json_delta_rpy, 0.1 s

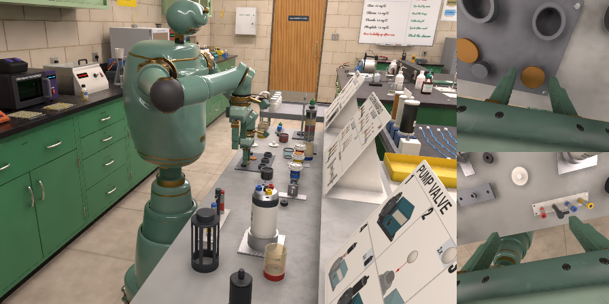R 360 -258 277, 0 1 -100, 0 -100 -1, 110. L 303 189 39, 0 1 -100, 1 -100 -1, 51. Base. Camera 602 -1400 645, -22 92 -33, 97 25 3

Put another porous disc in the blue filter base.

{}
